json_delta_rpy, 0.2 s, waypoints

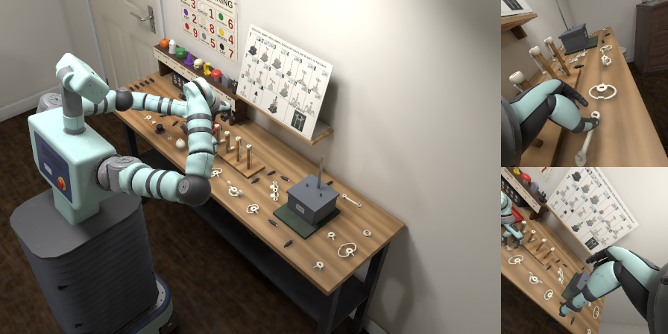R 407 -329 416, 0 0 -100, 100 0 0, 61, tips 13 -11 103, 13 89 104, 5 37 63. L 534 -83 36, -36 -19 -91, -47 88 0, 16, tips 13 -20 104, 13 -59 105, 5 -37 62. Base. Camera -415 -1297 1409, 51 52 -68, 72 -70 1

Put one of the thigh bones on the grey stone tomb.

{"right": {"position": {"x": 0.1, "y": 0.1, "z": -0.2}, "thumb": {"thumb_x": -0.1, "thumb_y": 0.3, "thumb_z": 0.1}, "index": {"index_x": 0.7, "index_y": 0.2, "index_z": 0.4}, "middle": {"middle_x": -0.2, "middle_y": 0.3, "middle_z": 0.1}}, "left": {"position": {"x": -4.2, "y": -3.1, "z": -12.9}, "rotation": {"roll": 0.0, "pitch": 0.1, "yaw": 0.0}, "thumb": {"thumb_x": 0.0, "thumb_y": 0.1, "thumb_z": 0.0}, "index": {"index_x": -0.2, "index_y": -0.2, "index_z": 0.0}, "middle": {"middle_x": -0.6, "middle_y": 0.0, "middle_z": -0.2}}}
